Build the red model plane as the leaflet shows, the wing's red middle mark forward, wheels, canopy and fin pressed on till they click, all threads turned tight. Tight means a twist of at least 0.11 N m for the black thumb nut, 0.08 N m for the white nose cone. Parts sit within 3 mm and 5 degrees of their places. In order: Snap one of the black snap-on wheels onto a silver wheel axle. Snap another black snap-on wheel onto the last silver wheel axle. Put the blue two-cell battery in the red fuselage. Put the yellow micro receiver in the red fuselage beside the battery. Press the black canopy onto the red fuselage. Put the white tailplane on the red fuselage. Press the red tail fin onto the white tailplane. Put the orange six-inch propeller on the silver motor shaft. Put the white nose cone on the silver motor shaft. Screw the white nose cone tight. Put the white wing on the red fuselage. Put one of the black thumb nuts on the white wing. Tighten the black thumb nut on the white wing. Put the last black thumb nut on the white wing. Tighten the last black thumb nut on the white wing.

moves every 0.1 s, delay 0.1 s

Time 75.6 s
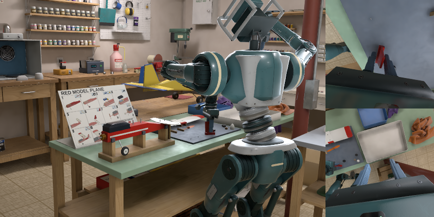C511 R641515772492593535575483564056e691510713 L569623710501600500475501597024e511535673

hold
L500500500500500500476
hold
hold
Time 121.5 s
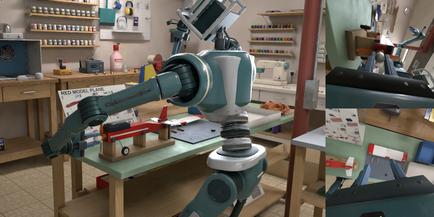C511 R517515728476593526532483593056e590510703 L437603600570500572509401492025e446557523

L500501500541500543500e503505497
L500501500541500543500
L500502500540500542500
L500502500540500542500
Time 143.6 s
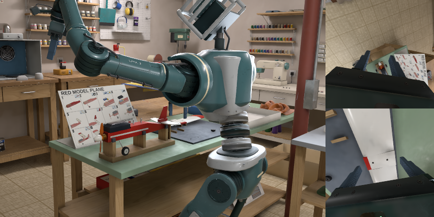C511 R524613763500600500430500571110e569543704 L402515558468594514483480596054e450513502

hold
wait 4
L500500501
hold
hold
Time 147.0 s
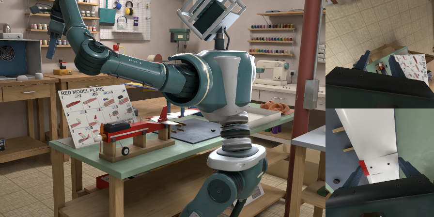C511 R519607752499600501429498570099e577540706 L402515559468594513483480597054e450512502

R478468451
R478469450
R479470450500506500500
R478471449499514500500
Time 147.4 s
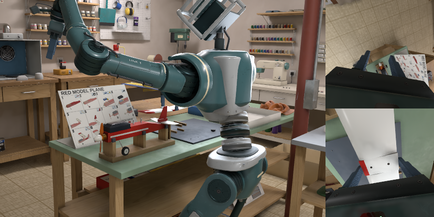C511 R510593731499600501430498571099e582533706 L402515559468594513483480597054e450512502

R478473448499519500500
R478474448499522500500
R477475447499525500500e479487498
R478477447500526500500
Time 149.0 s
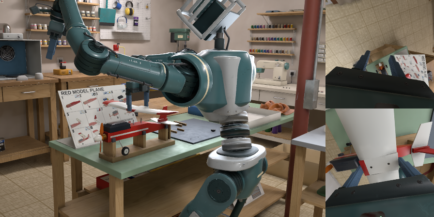C511 R472580639501600500567499574099e533521687 L402516558468594513483480597054e450512502

R499516497
hold
hold
hold
hold
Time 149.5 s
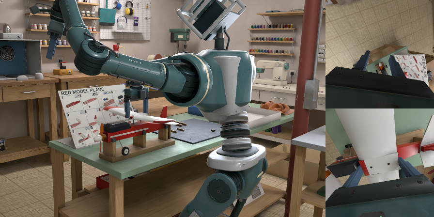C511 R472585638500600500570500572099e530525686 L402515558468594513483480597054e450512502

hold
R500500501
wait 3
R501503500500499500500
R502506500500498501500
R501506499
R501504499
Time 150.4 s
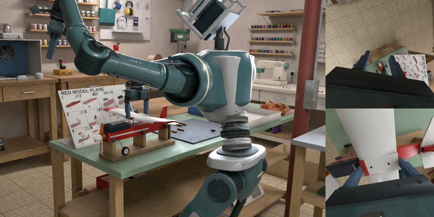C511 R472587638500600500569500573099e531526686 L402515558468594513483480597054e450512502

R501503498
R501503498
R500504499
R500504500
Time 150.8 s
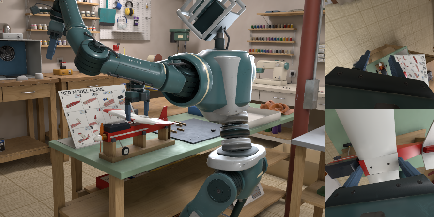C511 R473588638499600500569500573099e531527686 L402515558468594513483480597054e450512502

hold
hold
hold
R500504500
R500508500
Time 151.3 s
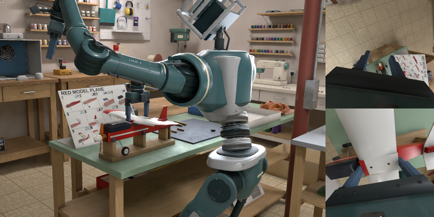C511 R472589638499600500569500573099e531527686 L402515558468594513483480597054e450512502

R500509500
R500508500500500500510
R500505500500500500504
hold
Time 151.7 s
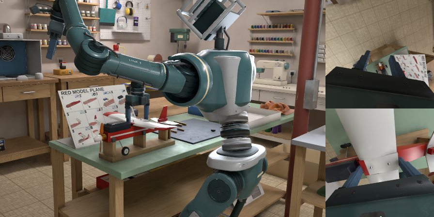C511 R472593638499600500569500573103e530529686 L402515558468594513483480597054e450512502

hold
hold
hold
R500487500
R501473501500499500497
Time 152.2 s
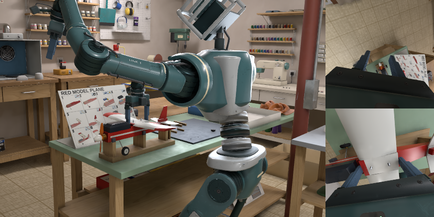C511 R473593638500600500569500573103e530529686 L402515559468594513483480597054e450512502

R510462507500496500500
R521459515500492499493
R533469526500488500500
R542482534500485500492
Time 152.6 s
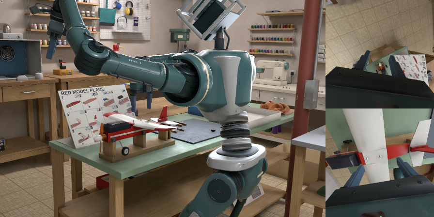C511 R479577642499600500562500579093e535522690 L402515558468594513483480597054e450512502

R546492539500483499500
R547499542500482499492
R546504542500482499500e560505520
R546508543500482499491e563507515
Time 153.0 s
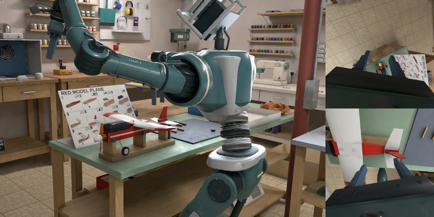C511 R498574660499600500540500592077e558521702 L402515558468594513483480597054e450512502

R545510544500482499500e562510509
R544511543500482499492e563512504
R544513543500481499500e561512498
R543514542500481499492e557511493
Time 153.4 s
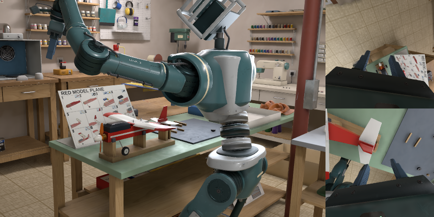C511 R518578679499600500513500599060e586526706 L402515559468594513483480597054e450512502

R542515542500481500500e554510488
R542517542500481500492e550508485
R542518542500481499500
R542518542500480499495
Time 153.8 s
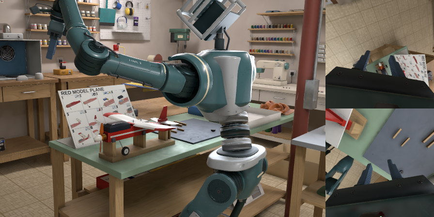C511 R536585698499600500484500599044e610530701 L402515558468594513483480597054e450512502

R542519542500481500500
R542520542500481500500
R542521541500481500500
R541521540500482500500
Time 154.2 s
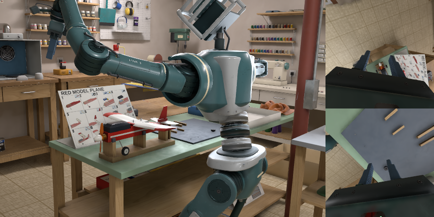C511 R555594717500600499457500590039e625532694 L402515558468594513483480597054e450512502

R542521541500483500500
R542521540500483500500
R541522539501484500500
R541522540501485500500
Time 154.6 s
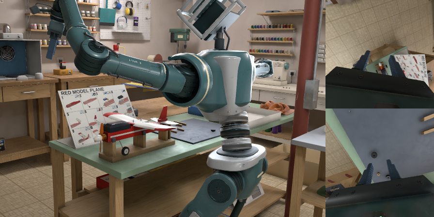C511 R571602733500600499438501578039e631532689 L402515558468594513483480597054e450512502

R540522538500486500500
R538521536500489500500
R528518527501494500500
R518514517
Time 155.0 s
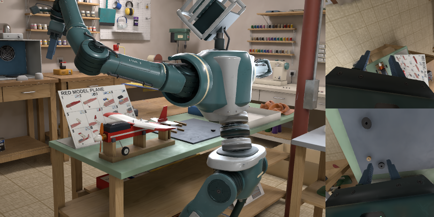C511 R591613752500600499423500564039e629532691 L402515559468594513483480597054e450512502

R508508508
hold
hold
hold
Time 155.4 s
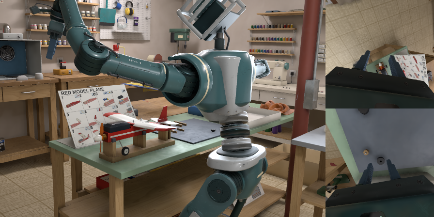C511 R594616755500600500422500563039e627533693 L402515558468594513483480597054e450512502

hold
hold
R500508503
R501515505
R501516503
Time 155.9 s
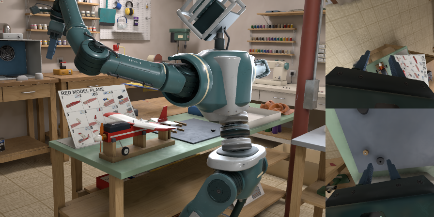C511 R594617755500600500422500563039e626533693 L402515558468594513483480597054e450512502

R501514501
R500512500500499500500
R500510500
R500506500
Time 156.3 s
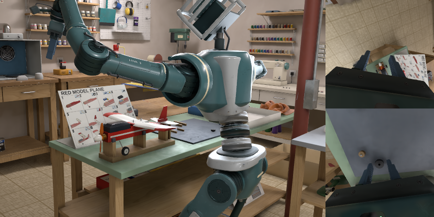C511 R594624756500600500422500563039e623534695 L402515558468594513483480597054e450512502

hold
hold
R500499500500500500461
hold
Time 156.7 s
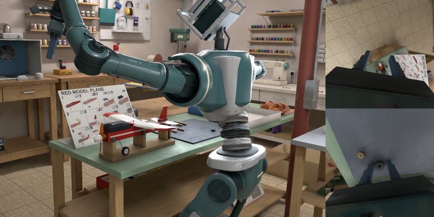C511 R594625756500600500422500562039e622535696 L402515558468594513483480597054e450512502

hold
hold
hold
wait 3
R494491496500499500500
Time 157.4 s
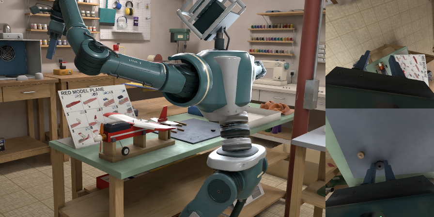C511 R594625756500600500422500562024e622535695 L402515558468594513483480597054e450512502

R486483491500495500500
R472481480500487500500
R460482468499480500500
R455483462499476500500
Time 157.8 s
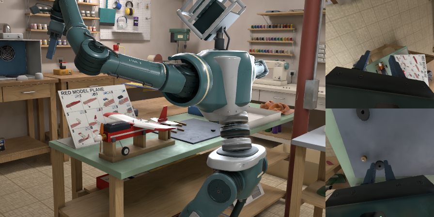C511 R587619751500600500416500554024e625533694 L402515558468594513483480597054e450512502

R455483460499474500500
R457483458499474500500
R457483457499473500500
R459483456499472500500
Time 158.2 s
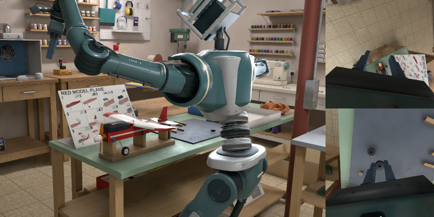C511 R568612734500600500402500519024e627532693 L402515558468594513483480597054e450512502

R459483455499471500500
R461483455499471500500
R462483454499471500500
R462484453499470500500
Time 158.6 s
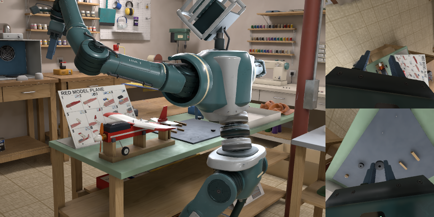C511 R550604714501600500403501475024e622533696 L402515558468594513483480597054e450512502

R462484452499470501500e469499515 Le500500500
R464484452499471501500
R464484452499470500500
R464486452499470499500
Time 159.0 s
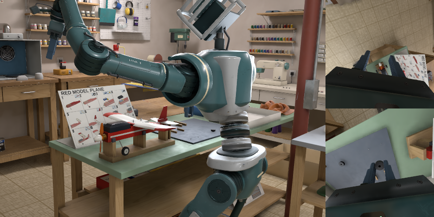C511 R534596692500600500424500435024e608533702 L402515559467594513483480597054e450512502

R464486452499471500500
R463486450499471501500e440495506
R463486452499472501500
R461487452498472500500
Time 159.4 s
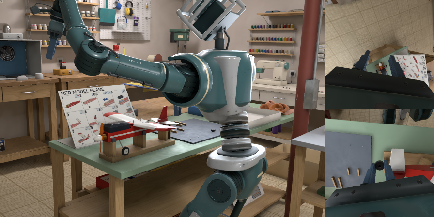C511 R520591673501600500455501411024e584532706 L402515559467594513483480597054e450512502

R460489455499473500500
R458489455499474501500
R456489457499475501500e439493476
R452491461499476501500e442493471
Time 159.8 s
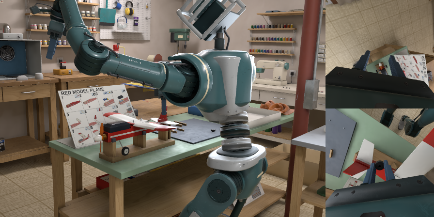C511 R501585649501600500501500400024e555530701 L402515559467594513483480597054e450512502

R448494466499477501500e448495468
R446498474499483501500
R446500483500490501500
R457504493500496501500
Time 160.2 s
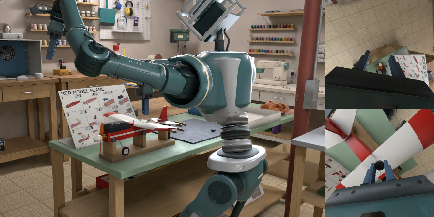C511 R479582634502600499534499406024e532528687 L402516558468594513483481597054e450513503

R472510500
R486508503
hold
hold
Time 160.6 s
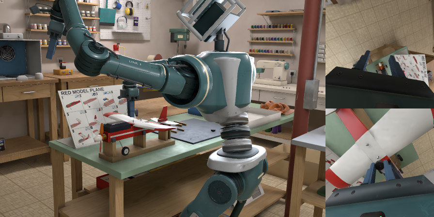C511 R465584632501600499537499407024e524530680 L402515559468594513483480597054e450513503

hold
R503502502
R507505503
R508506504500500501500
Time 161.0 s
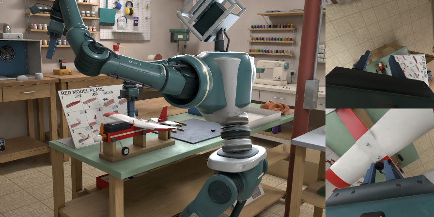C511 R466585632501600499537499407024e525530680 L402515558468594513483480597054e450513503

R507505504
R503504502
R499504500
R498504500
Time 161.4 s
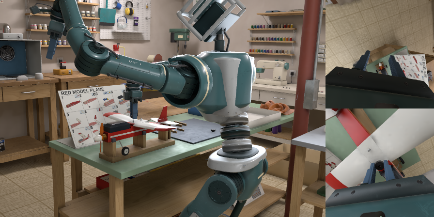C511 R469587634500600499537499407024e527531683 L402515559468594513483480597054e450513503

R498504500
R499504500
R500504500
R500505500
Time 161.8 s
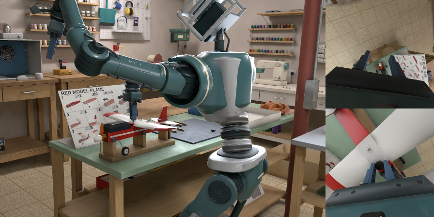C511 R468588634500600499537499407024e526532682 L402515558467594513483480597054e450513503

hold
hold
hold
R500501500
R500503500500504501506
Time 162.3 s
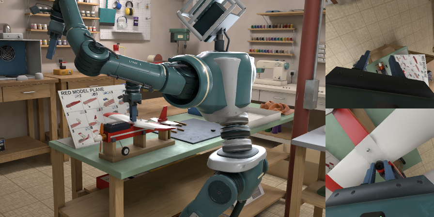C511 R468590633500600499537499407024e526533682 L402515558468594513483480597054e450513503

R500503500500524500500
R500501500500546500500
R500501500500556499500
R500501500500556499500
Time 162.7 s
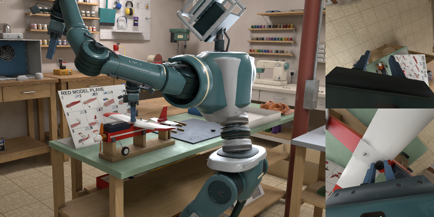C511 R468590633499600499501499400024e527533682 L402515558467594513483480597054e450513503

R500501500500557499500
R500501500500558499500
R500501499500557499500
R500501499500557499500
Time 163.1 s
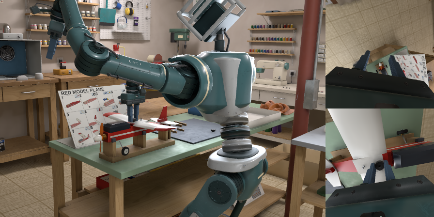C511 R468590634500600499425499434024e527533682 L402515559467594513483480597054e450513503

R500501499500557499500
R500501500500557499500
R499500500500557499500e500497501
R499500500500558499500
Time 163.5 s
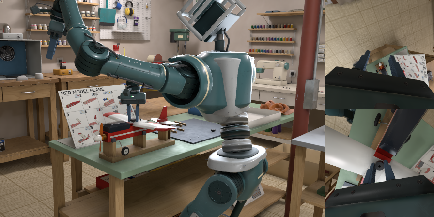C511 R468590634499600499401500514024e527533683 L402515559467594513483480597054e450513503

R499500500500557499500
R499501500501557500500
R499501500501557500500
R499500500500557499500
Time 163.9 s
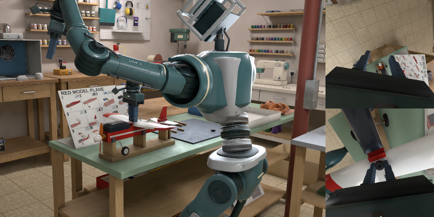C511 R468590633499600499447501585024e527533682 L402515558467594513483480597054e450513503

R499500500500557499500
R499501500500558499500e501497500
R499501500501558500500
R499501501501557500500
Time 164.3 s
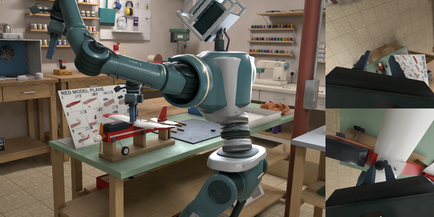C511 R468590633500600498531502595024e527532682 L402515558468594513483480597054e450513503

R500500501500557500500
R500500501500557499500
R500500501500557499500
R500500501500557499500
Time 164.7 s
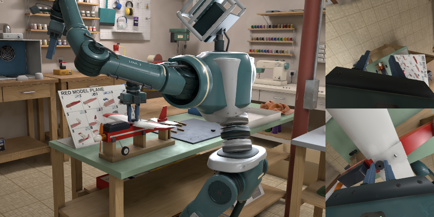C511 R468590633499600499593501538024e527531682 L402515558468594513483480597054e450513503

R500500501500557499500
R500500501500554500500
R500500500500533500500
hold
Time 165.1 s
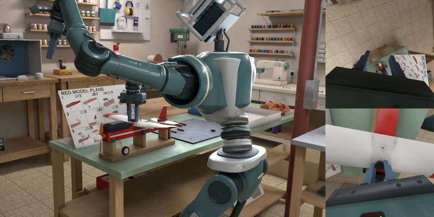C511 R468590633499600499590500456024e527531682 L402515558468594513483480597054e450513503

R500500500
R500500500500500500500
hold
R500500500500496500510
R500499500500475500506
